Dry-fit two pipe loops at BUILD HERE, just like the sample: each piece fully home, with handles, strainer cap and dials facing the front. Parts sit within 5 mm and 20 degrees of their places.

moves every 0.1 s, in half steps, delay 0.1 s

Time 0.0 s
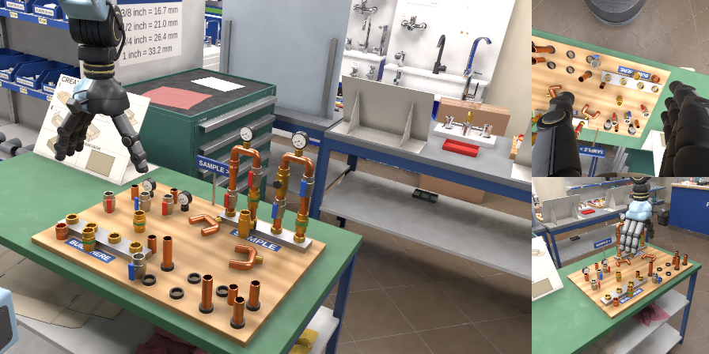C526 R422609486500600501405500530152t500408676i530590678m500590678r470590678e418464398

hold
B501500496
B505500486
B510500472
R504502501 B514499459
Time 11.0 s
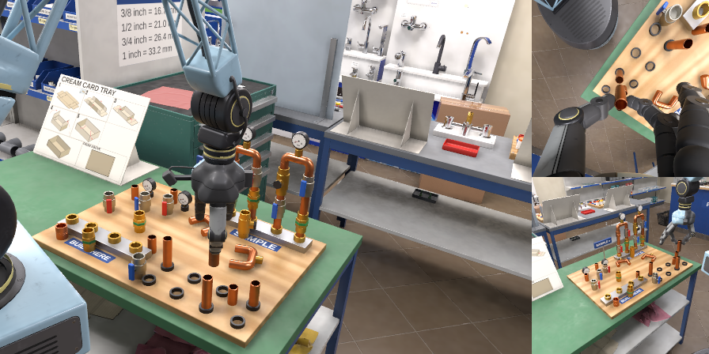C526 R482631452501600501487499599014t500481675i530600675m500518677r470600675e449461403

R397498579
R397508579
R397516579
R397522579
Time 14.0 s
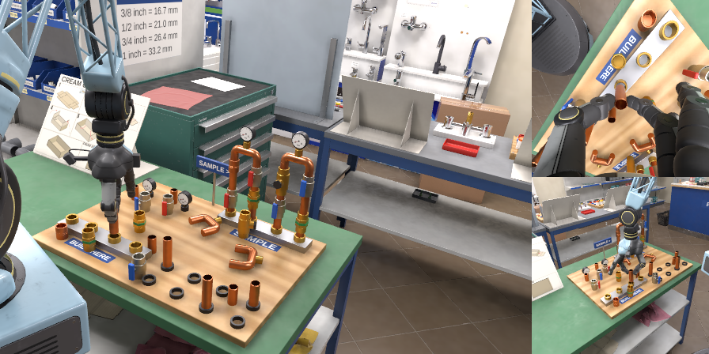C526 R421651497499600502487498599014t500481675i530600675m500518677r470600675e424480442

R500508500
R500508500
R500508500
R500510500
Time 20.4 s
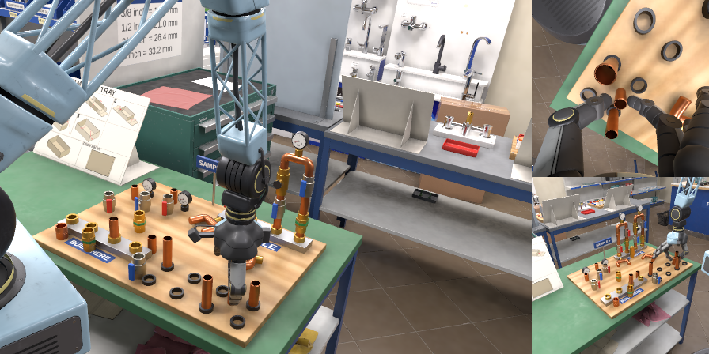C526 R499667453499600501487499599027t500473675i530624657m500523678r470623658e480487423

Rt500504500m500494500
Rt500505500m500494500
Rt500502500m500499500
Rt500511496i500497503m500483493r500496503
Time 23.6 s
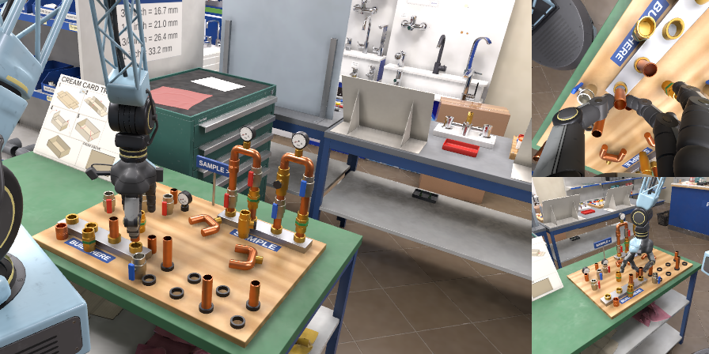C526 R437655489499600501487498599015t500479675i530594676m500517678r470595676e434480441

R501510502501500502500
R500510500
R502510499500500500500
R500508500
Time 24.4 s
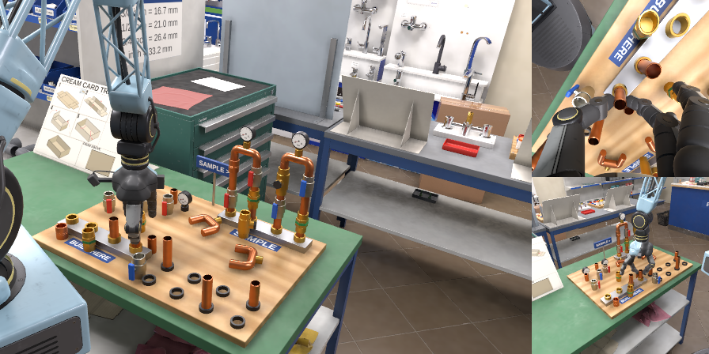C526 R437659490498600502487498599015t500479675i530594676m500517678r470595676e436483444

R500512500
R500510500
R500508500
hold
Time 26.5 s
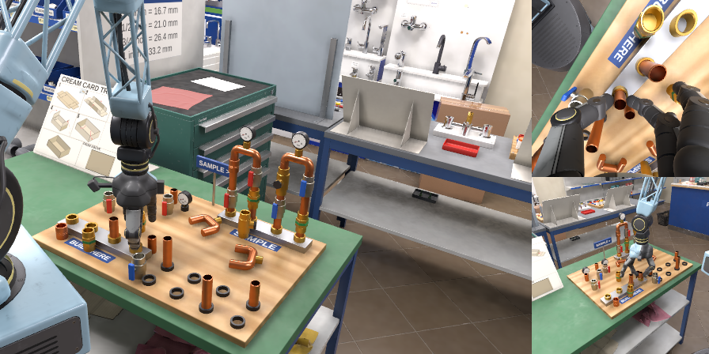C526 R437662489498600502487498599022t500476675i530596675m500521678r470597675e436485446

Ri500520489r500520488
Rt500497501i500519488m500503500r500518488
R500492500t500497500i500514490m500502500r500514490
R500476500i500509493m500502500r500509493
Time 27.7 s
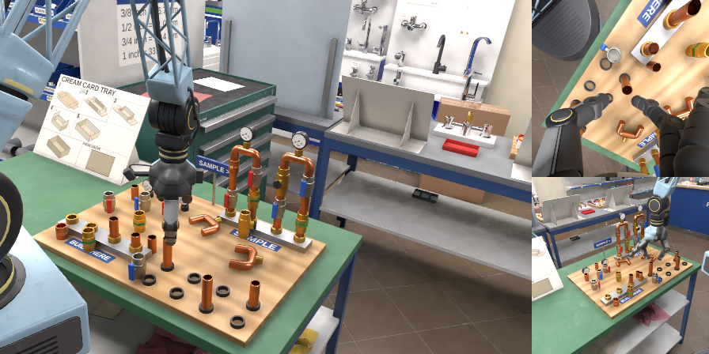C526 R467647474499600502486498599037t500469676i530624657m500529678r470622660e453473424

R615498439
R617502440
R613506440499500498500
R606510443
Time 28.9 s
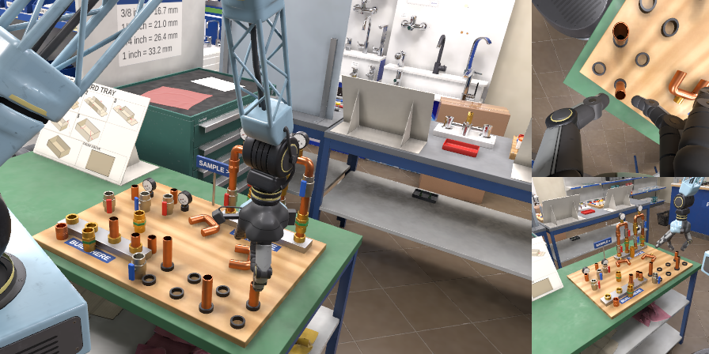C526 R511654452500600501486499599037t500469676i530624657m500529678r470622660e481480410

hold
R500514500t500503500m500497500r500503497
R501528498t500505499i500499500m500492498r500502498
R501532498t500501500i500500499m500499500r500503497
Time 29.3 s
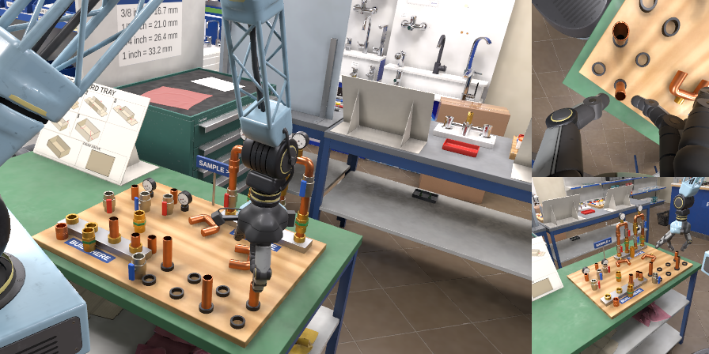C526 R511657452500600501487499599033t500471676i530624658m500527678r470621660e483482412

R500528500t500502500i500501499m500496499
R498520499t500500501m500501501r500503497
R500514500m500499500r500504496
R500506500t500504500m500497500
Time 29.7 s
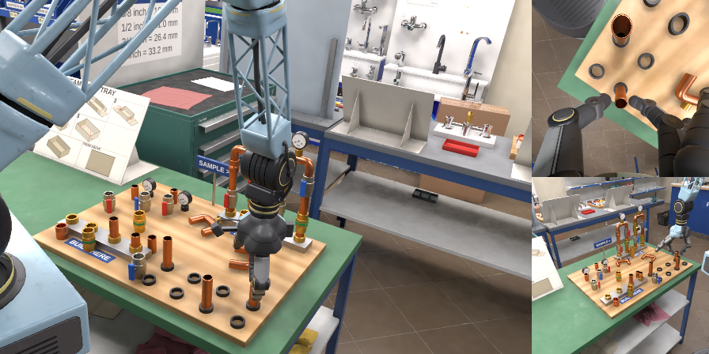C526 R511661452500600501487499599030t500472676i530625657m500525678r470620661e485485415

Rt500505500m500496500
Rt500506500m500496501
Rt500505500m500496500
Rt500505500m500495500
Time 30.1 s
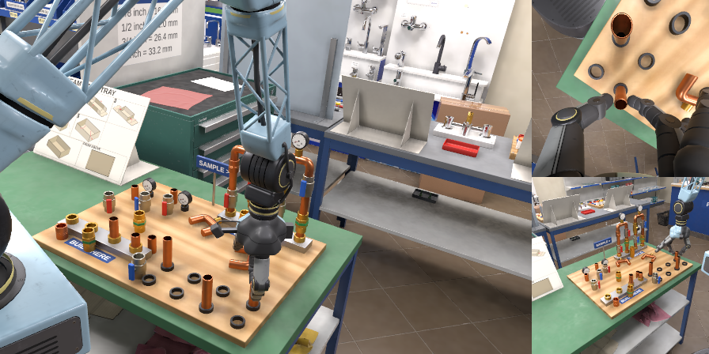C526 R511662452500600501486499599021t500477676i530625657m500521678r470620661e485485415

Rt500505500m500494500
Rt500505498i500499501m500491497r500504496
Rt500516493i500495505m500475488r500501499
Rt500525487i500493506m500461478r500497502
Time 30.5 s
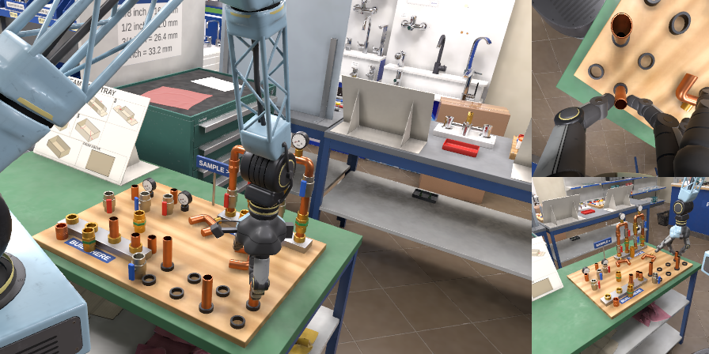C526 R511662452500600501486499599016t500479676i530624658m500519678r470619662e485485415

R500498500t500528486i500492507m500459476r500494504
R500482500i500491507m500458476r500494504
R496462501i500493505r500497502
R478442510i500494504r500499500
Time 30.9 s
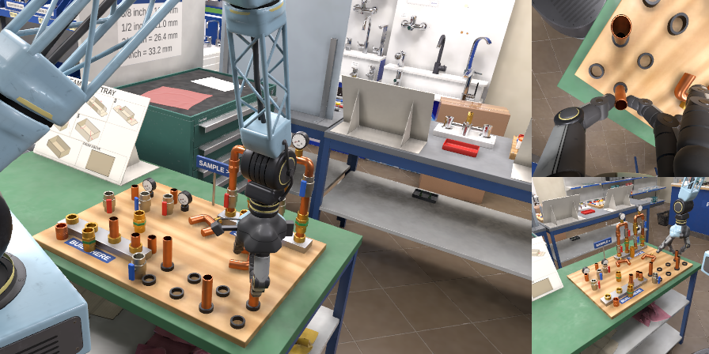C526 R510658452500600501486499599014t500481675i530612667m500518678r470607671e483482413

R457432521500498500500i500495503
R429432538500494500500i500495503
R409440551498490499500i500494504r500504497
R395452555498486499500i500494503
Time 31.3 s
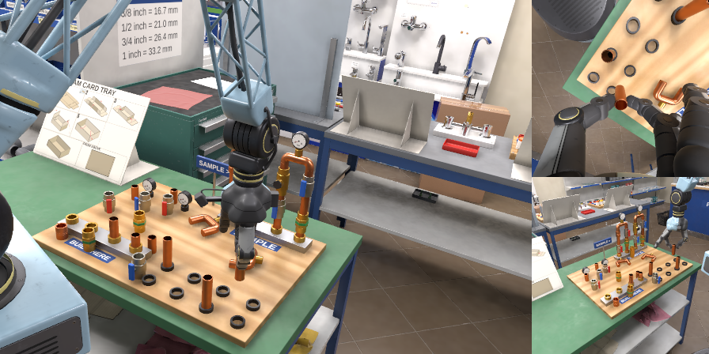C526 R496644459500600501482499598014t500481675i530606671m500518678r470602674e468472411

R389460560500484500500
R387468560499482502500
R387474560499480502500i500496502
R387480562499480502500i500495502
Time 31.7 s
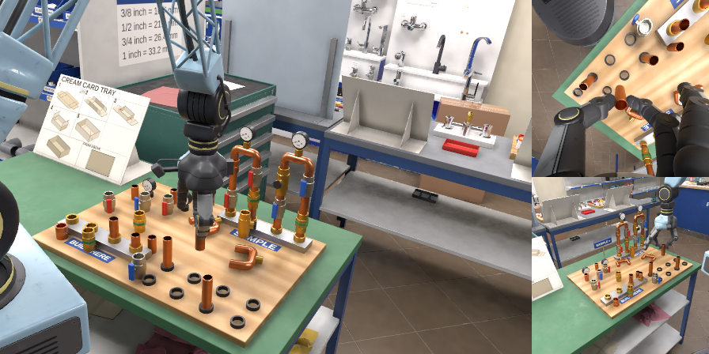C526 R472636472501600501469499595014t500481675i530601674m500518678r470602674e454468414

R387484562499480502500
R387488562500480500500i500496502
R385494561502480501500
R384498563501480502500
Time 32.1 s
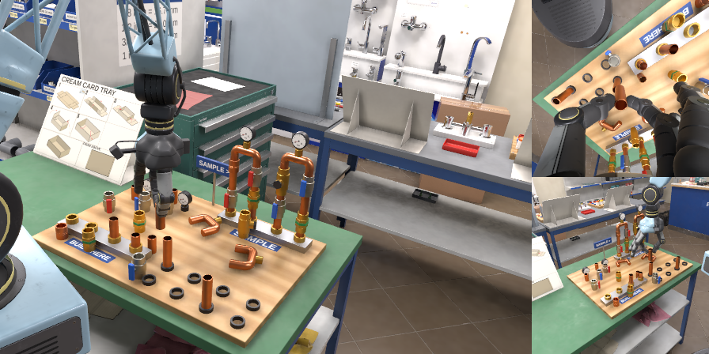C526 R447634485501600501455499589014t500481675i530596676m500518678r470602674e443468420

R387502562501480502500
R387508562499482502500
R387516560500484500500
R394526557502486501500e447530556
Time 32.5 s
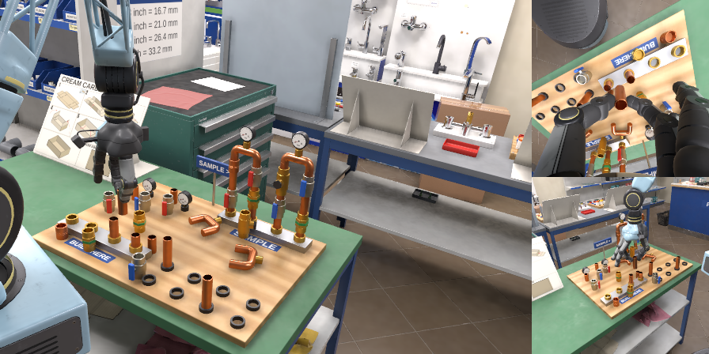C526 R422635498500600500444500583014t500481675i530595676m500518678r470602674e433472431

R405534550502490501500
R427542538502494501500
R449548527
R475544514501498502500
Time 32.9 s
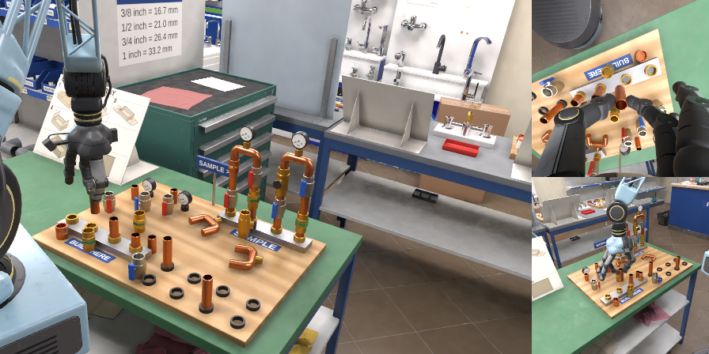C526 R405644506500600500439500580014t500481675i530595676m500518678r470602674e423480442

R490536506
R500520500
hold
hold
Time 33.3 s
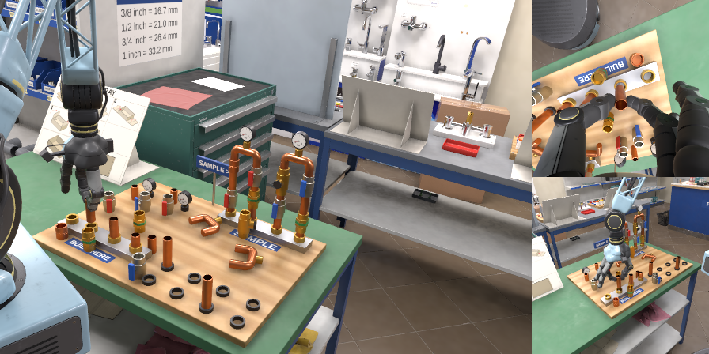C526 R403650507499600501439499579014t500481675i530595676m500518678r470602674e423483446

hold
hold
R500502500
R500506500
R500508500499500502500
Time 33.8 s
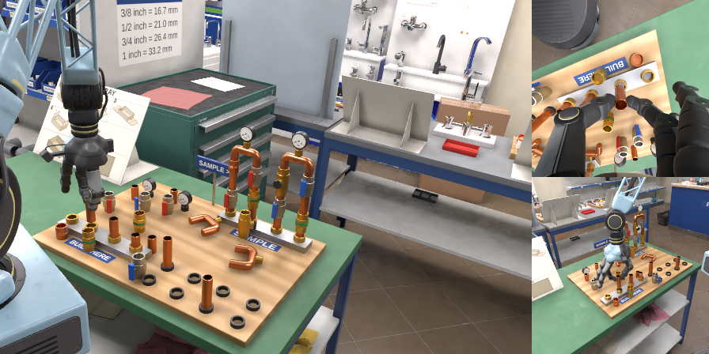C526 R404650507499600501439498579014t500481675i530595676m500518678r470602674e423484446

R500508500501500502500
R502508501501500502500
R500508500
R500508500
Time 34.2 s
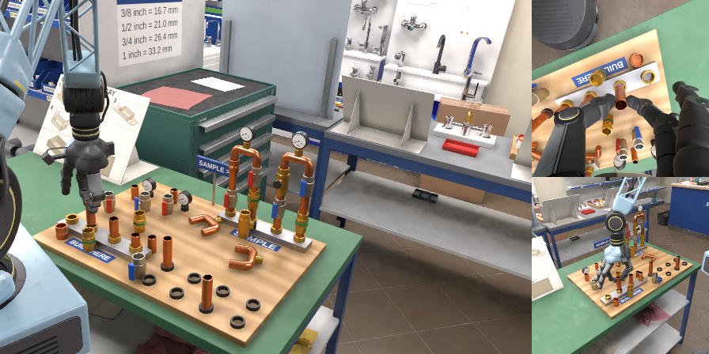C526 R404652507497600501439497579014t500481675i530595676m500518678r470602674e424485447

R500508500
R500508500
R500510500
R501512498
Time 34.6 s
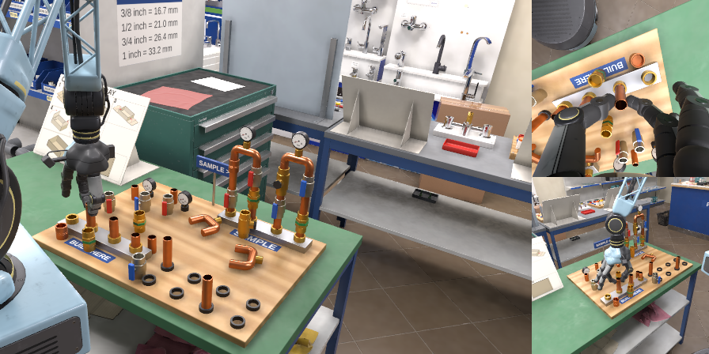C526 R404654507497600501439497579014t500481675i530595676m500518678r470602674e424486449

R501510498
R500510500
R500508500
R500506500
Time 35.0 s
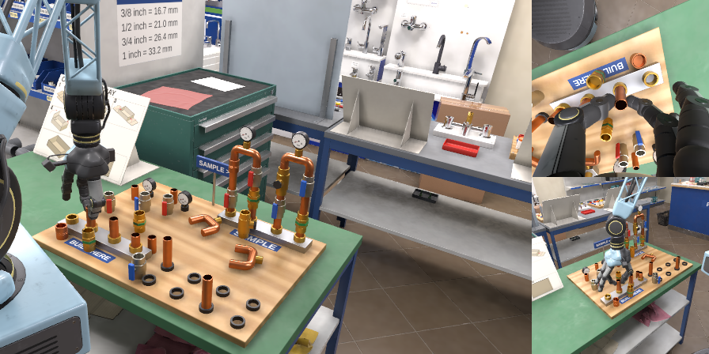C526 R404656507497600501439497579014t500481675i530595676m500518678r470602674e424488450

R500504500
R500504500
hold
R500500500
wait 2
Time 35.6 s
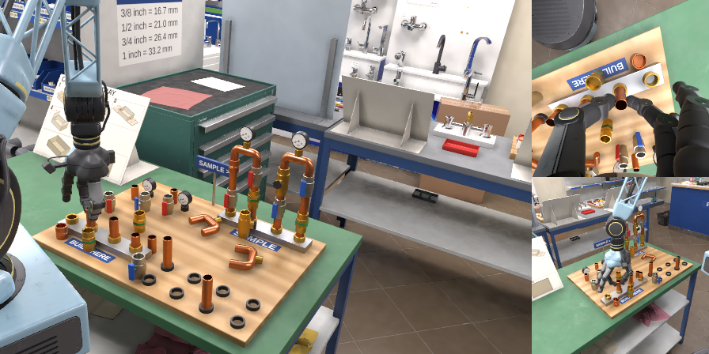C526 R403657507497600501439497579014t500481675i530595676m500518678r470602674e424488450

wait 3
Rt500523490m500463480r500506497
Rt500510497m500483494r500502499
Rt500499500m500499500r500499500
Rm500501500
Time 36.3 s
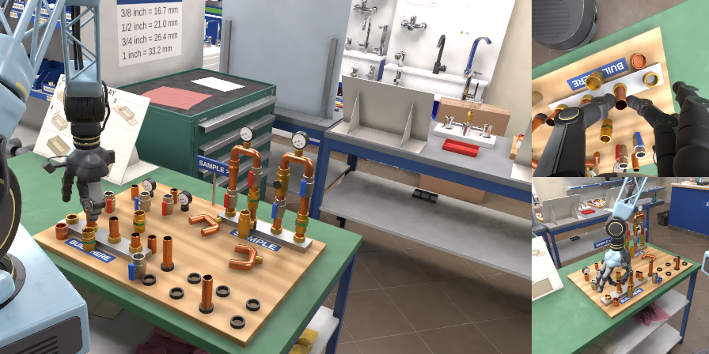C526 R403657507497600501439497579017t500479675i530595676m500520678r470602674e424488450

hold
Rt500500499m500500499
Rt500498500i500505497m500502500r500505498
Rt500493500i500511494m500506500r500509495
Rt500491501i500517490m500507500r500514491
Rt500494501i500516490m500504500r500512491
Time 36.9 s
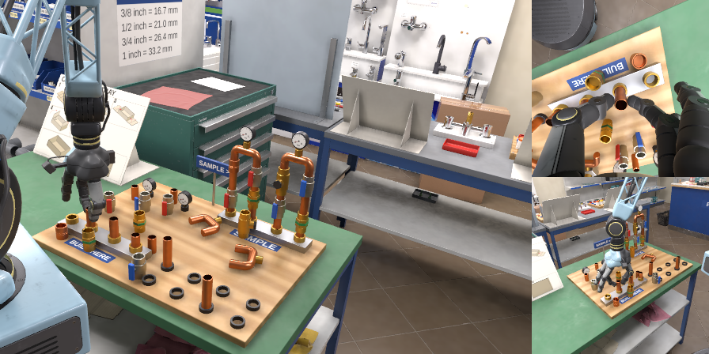C526 R403657507497600501439497579026t500475675i530602673m500524678r470608670e424488450

Rt500498500i500516489m500501500
R501488498t500497500i500512491m500502500r500505496
R502472499t500494500i500509493m500506500r500507495
R503456488500490500500i500506495
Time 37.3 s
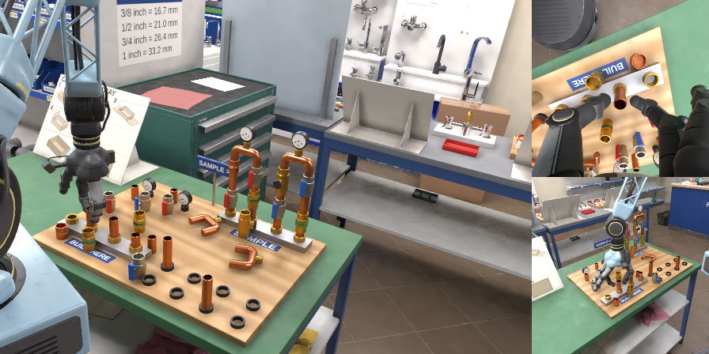C526 R404655507497600501439497579034t500470676i530620661m500528678r470614666e424486449

R505450474500476500500
R510460457499458498500r500506494
R512480443499440498500
R510512449499436498500t500499500
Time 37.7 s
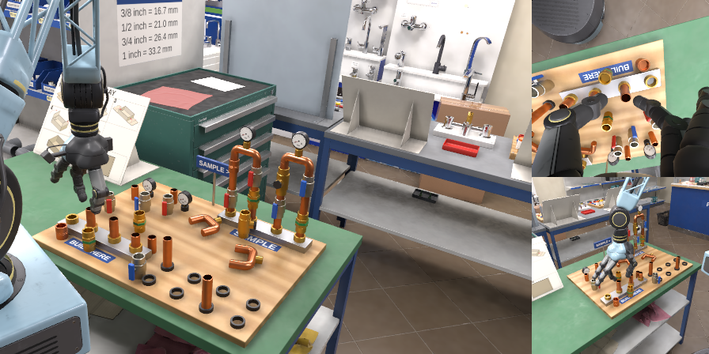C526 R405646501498600501422498563044t500466676i530624657m500533678r470621660e429479440

R508540463501444498500
R503546482500464500500r500501499
R500538492498484499500
R501520498
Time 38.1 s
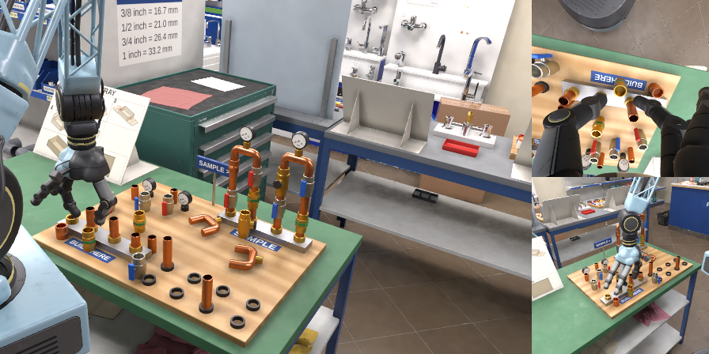C526 R406654494499600501405499532045t500465676i530624657m500533678r470624657e431483444

R501508498
hold
hold
R500502500500506500500
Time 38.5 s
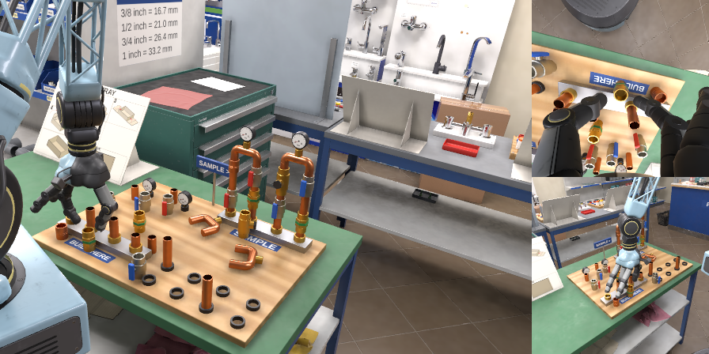C526 R407655494499600500405499531045t500465676i530624657m500533678r470624657e431484445

R500504500500510500500
R500506500500510500500
R500508500500510500500t500502500m500498500
R500516500500508500500m500497499
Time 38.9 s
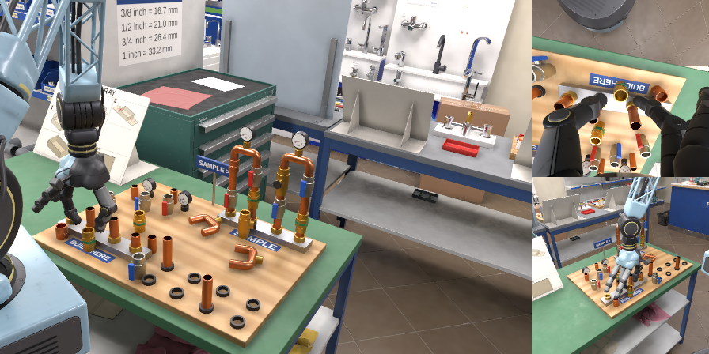C526 R406657494499600500407499537045t500465676i530624657m500533678r470624657e429484446

R500522500t500509498i500496503m500487497r500498502
R500524500t500502500i500501500m500498500r500501500
R500522500t500506498i500498502m500492498r500499502
R502516501t500498501i500503498m500504502r500501500
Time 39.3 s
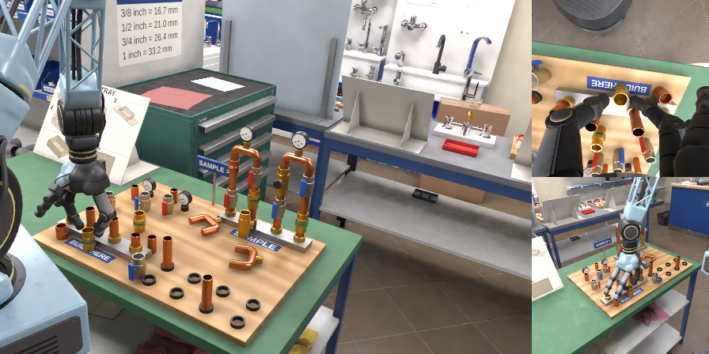C526 R406661494499600500408499540033t500470675i530623658m500526677r470625657e428488449

R502510501t500500501m500501501
Rt500503501m500498501
hold
Rt500505500m500495500
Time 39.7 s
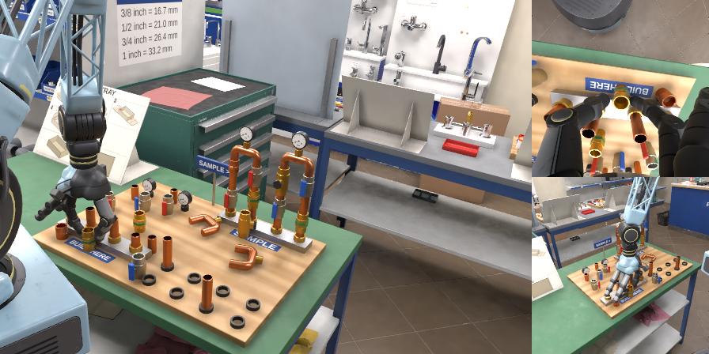C526 R407663494499600500408499540031t500471676i530625657m500525678r470623658e428488450

Rt500505500m500496500
Rt500505500m500501500
Rt500501500m500499500
Rt500510496i500497502m500482493r500499500
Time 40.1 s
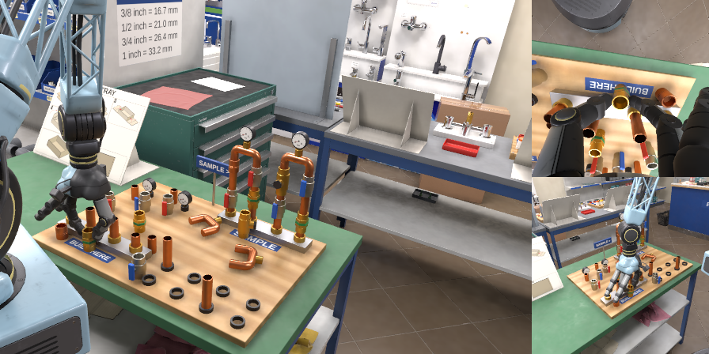C526 R407663494499600500408499540026t500475676i530625657m500525678r470623659e428488450

Rt500520491i500494505m500465484r500496503
Rt500527487i500492506m500457477r500493506
R500496500i500492506r500494505
R500478500t500527488i500492506m500458478r500495504
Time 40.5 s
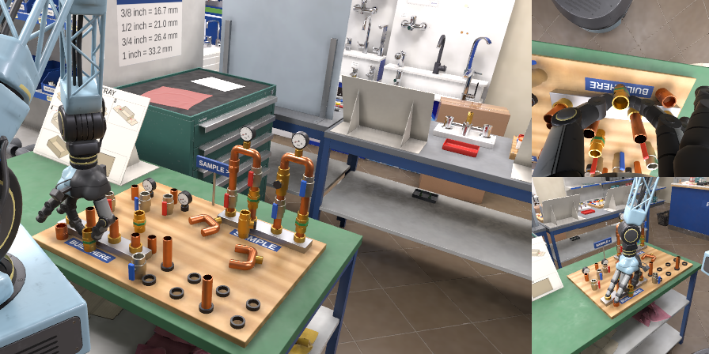C526 R407663494499600500408499540021t500477675i530618662m500522677r470615666e428488450

R502454499t500526488i500492505r500495503
R509424496500494500500i500492505r500496503
R520404495500488500500i500492505r500497502
R543400494500484500500i500492505r500495503e531440419
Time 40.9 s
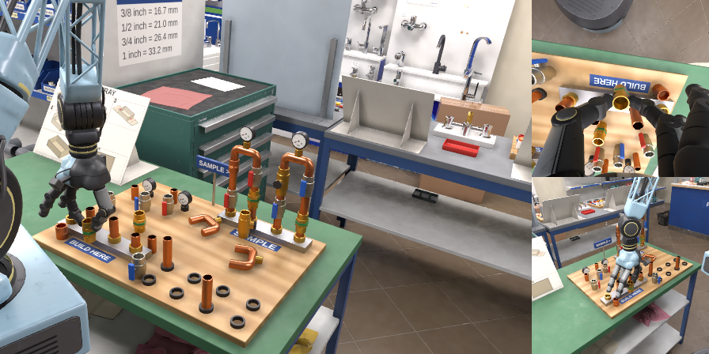C526 R408651494499600501407499537021t500477675i530609668m500522677r470610669e432479440

R567410490499482502500i500492505r500498501e522444421
R589442488499480502500i500492504r500498501e534464439
R602478485500482500500i500492504m500458477r500497501
R592510484498486499500
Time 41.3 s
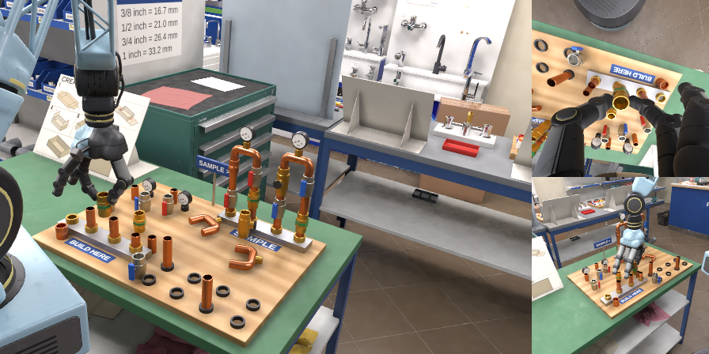C526 R423636491499600501403499524021t500477675i530599674m500522677r470606671e440471426

R570528489498492499500i500496502r500496502
R539536494r500494503
R518534497
R505520497
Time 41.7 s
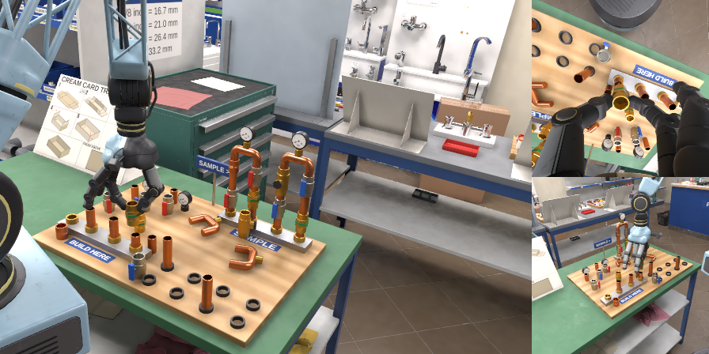C526 R436642490499600500402499519021t500477675i530595676m500522677r470600674e447475429

Rr500496501
R500500500500498500500
hold
hold
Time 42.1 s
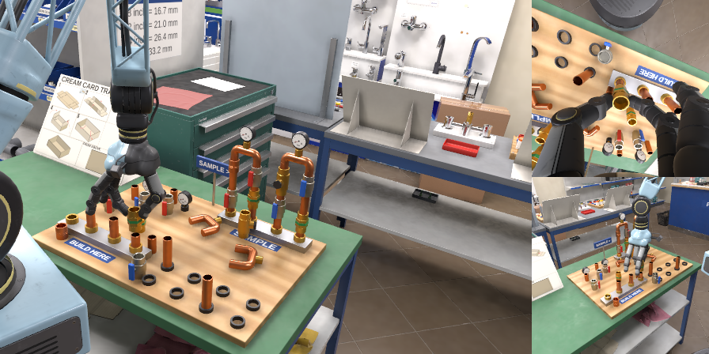C526 R436643489499600500402499518021t500477675i530595676m500522677r470595676e447475430

hold
R500502500
R502506501501500502500
R502510501
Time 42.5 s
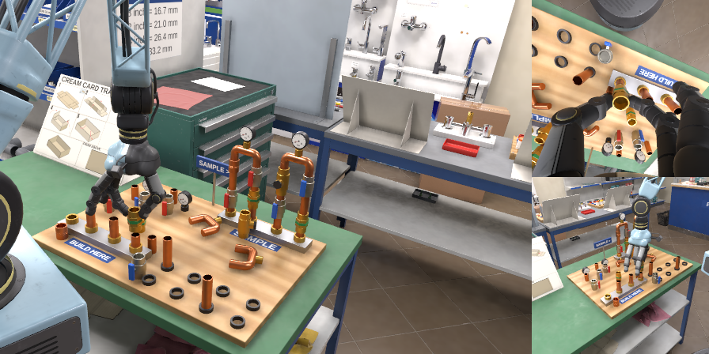C526 R436644490499600500402499518021t500477675i530595676m500522677r470595676e448476430

R502510501501500502500
R499508502
R500508500
R502508499
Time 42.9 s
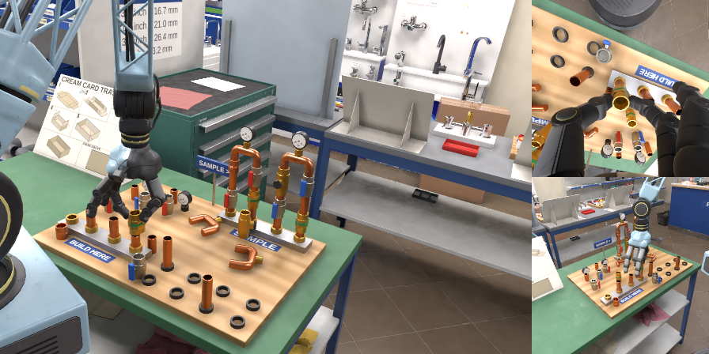C526 R437646490497600501402497518021t500477675i530595676m500522677r470595676e449477432

R501508498
R500508500
R500508500
R500510500
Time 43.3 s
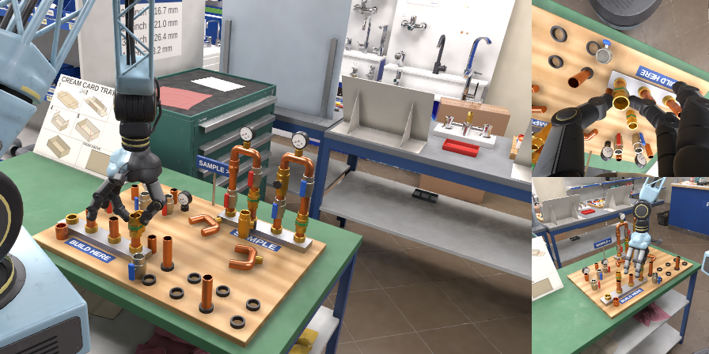C526 R437648490497600501402497518021t500477675i530595676m500522677r470595676e449478433

R500510500
R500508500
R501508498
R501506498
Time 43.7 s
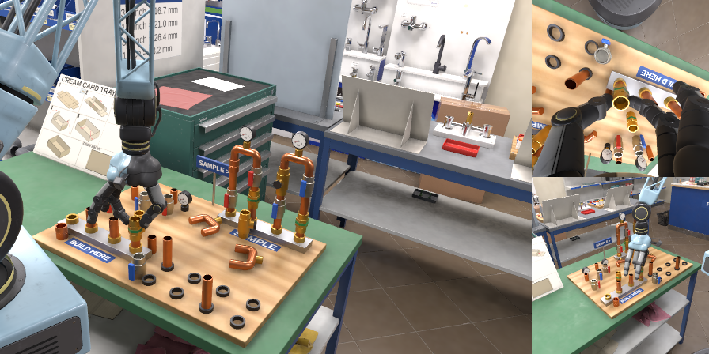C526 R437650490497600501402497518021t500477675i530595676m500522677r470595676e449480435

R500504500
hold
hold
Rt500515495m500475490
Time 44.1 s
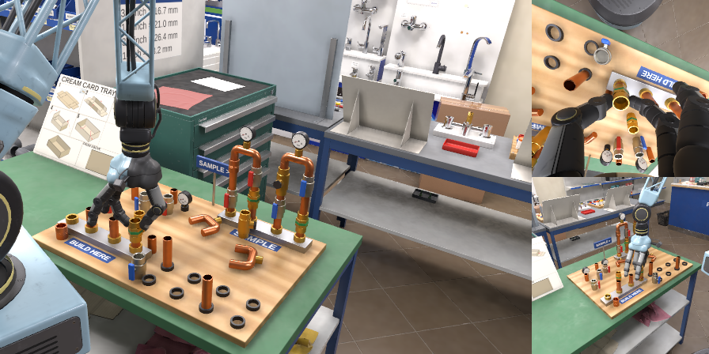C526 R437651490497600501402497518024t500476675i530595676m500523678r470595676e449480435

Rt500501500m500497500
Rt500499500m500501500
hold
Rt500499499m500500499
hold
Rt500496500i500502499m500503500r500502499
Rt500493500i500515492m500506500r500514493
Rt500492501i500520489m500507500r500517491
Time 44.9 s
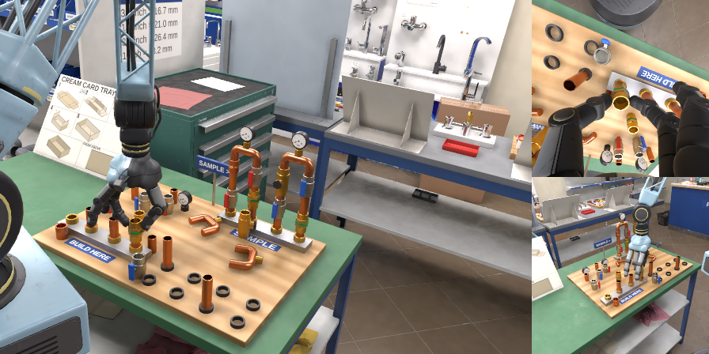C526 R437651490497600501402497518031t500472675i530598675m500527678r470598674e449480435

Rt500495501i500520488m500504500r500520488
R500494500t500497501i500516489r500515490
R501480498t500497500i500511491m500503500r500512491
R503470490t500497500r500508494
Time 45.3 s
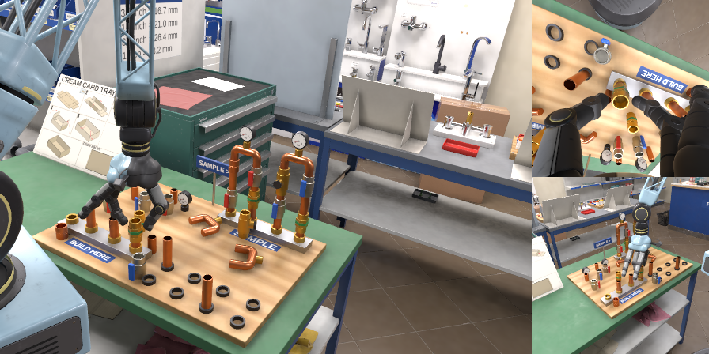C526 R437650490497600501402497518040t500467676i530621661m500531678r470619661e449479434

R509466476r500505496
R514478456498500499500i500502498
R522504436r500501499
R523528427499500498500
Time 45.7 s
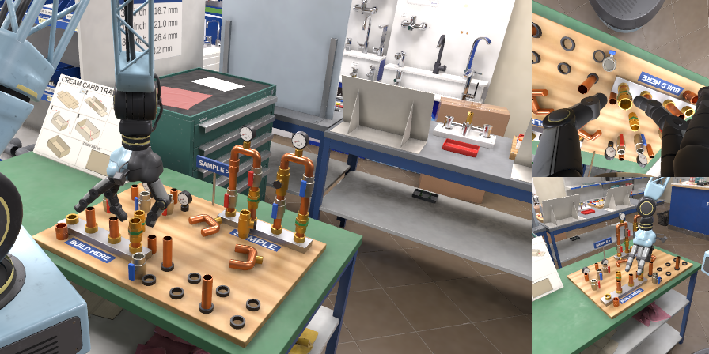C526 R440646481498600501402498518045t500465676i530624657m500533678r470625657e450474427

R519538439
R511538460
R505534481
R502526492
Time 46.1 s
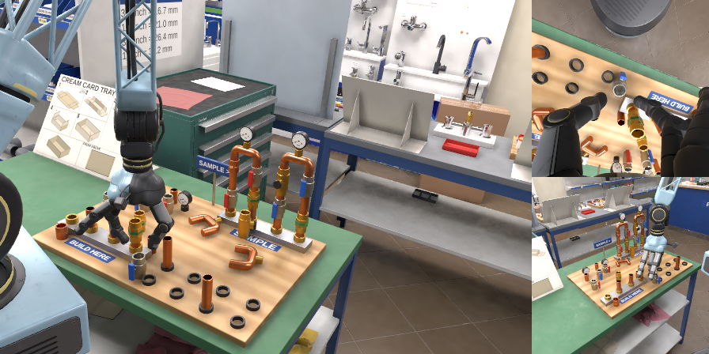C526 R443654472499600501402498518045t500465676i530624657m500533678r470623659e449476430

R501512498r500503497
hold
hold
hold
R500514500500498500500t500503500m500498500r500502498
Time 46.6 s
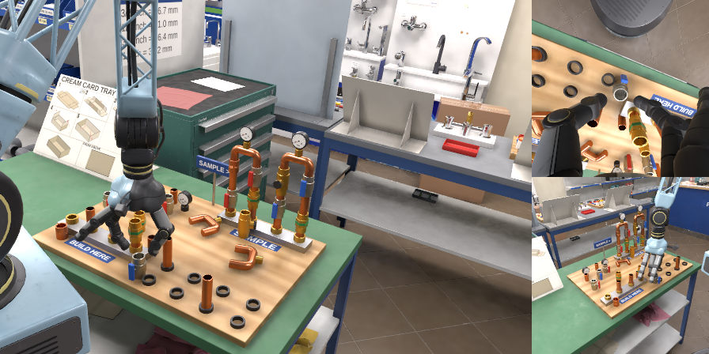C526 R443655471499600500402499518045t500465676i530624657m500533678r470623659e449477432

R501526498t500502500m500497500
R500532500499498498500t500511497i500496504m500484496r500499500
R500528500t500502500i500501500m500499500r500503497
R500520500t500505499i500499501m500494499r500503497
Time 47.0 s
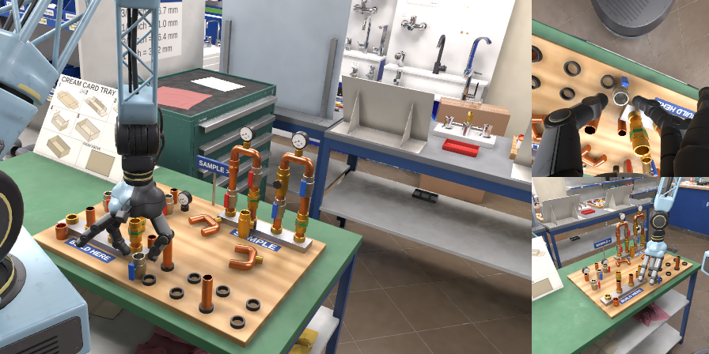C526 R443661471500600500401500516032t500470675i530623658m500525676r470620661e448482438

R502512499t500510498i500497503m500488497r500501499
Rt500519494i500494505m500472490r500497502
R500502500t500525490i500492506m500464483r500495504
Rt500524490i500492506m500466483r500495504
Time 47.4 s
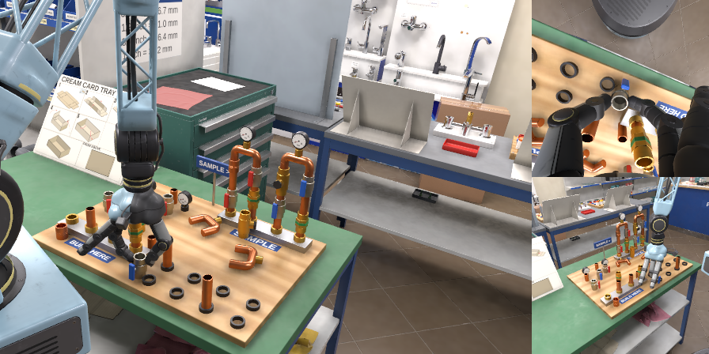C526 R443663471500600500401500516022t500475674i530619662m500521676r470615665e447483440

R498498499t500526490i500492506m500464482r500496502
R491482493i500492505m500463482r500497502
R482464491i500492505
R464442496500504500500t500524490i500494504m500462481r500494504
